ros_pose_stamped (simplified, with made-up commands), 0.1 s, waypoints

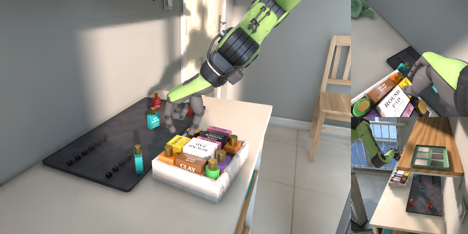R 315 -405 909, 2 -6 -100, 67 -74 5, 16, tips 15 25 124, 15 69 125, 7 43 74, -10 41 66. Base. Camera 663 21 1189, -56 -72 -41, -79 61 -1
pose: {position: {x: 0.3150, y: -0.4047, z: 0.9091}, orientation: {x: 0.933, y: 0.360, z: -0.002, w: 0.029}}
gripper: {position: 0.0160}
thumb: {thumb_x: 0.0149, thumb_y: 0.0252, thumb_z: 0.1243}
index: {index_x: 0.0153, index_y: 0.0691, index_z: 0.1250}
middle: {middle_x: 0.0066, middle_y: 0.0434, middle_z: 0.0738}
ring: {ring_x: -0.0098, ring_y: 0.0406, ring_z: 0.0663}
base: {forward: 0.0000, left: 0.0000, turn_left: 0.000}

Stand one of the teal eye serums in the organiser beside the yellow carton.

pose: {position: {x: 0.3354, y: -0.4368, z: 0.9111}, orientation: {x: 0.968, y: 0.248, z: -0.001, w: 0.041}}
gripper: {position: 0.0158}
thumb: {thumb_x: 0.0151, thumb_y: 0.0252, thumb_z: 0.1243}
index: {index_x: 0.0152, index_y: 0.0689, index_z: 0.1249}
middle: {middle_x: 0.0065, middle_y: 0.0430, middle_z: 0.0735}
ring: {ring_x: -0.0098, ring_y: 0.0405, ring_z: 0.0655}
base: {forward: -0.0001, left: 0.0000, turn_left: 0.001}
